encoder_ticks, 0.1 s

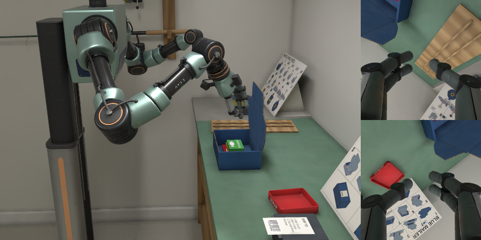R joints 17 49 120 65 -90 -36, 521 -301 290, 46 33 -82, 30 81 50, 25, tips 0 -22 146, 12 20 146, -12 20 146. L joints 9 48 119 62 -82 -39, 520 302 240, 47 -33 -82, -30 81 -51, 25, tips 0 21 146, 12 -20 147, -12 -21 147. Torso joints 822. Base. Camera 319 -1524 664, 1 95 -31, 100 -2 -2
2237,2603,3417,2793,1026,1642,25,0,-22,146,12,20,146,-12,20,146,2149,2589,3404,2749,1110,1600,25,0,21,146,12,-20,147,-12,-21,147,822,0,0,2048

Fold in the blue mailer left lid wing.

2243,2604,3417,2796,1021,1645,25,0,-22,146,12,20,146,-12,21,146,2154,2591,3406,2752,1105,1604,25,0,21,146,12,-20,147,-12,-21,147,796,0,0,2048
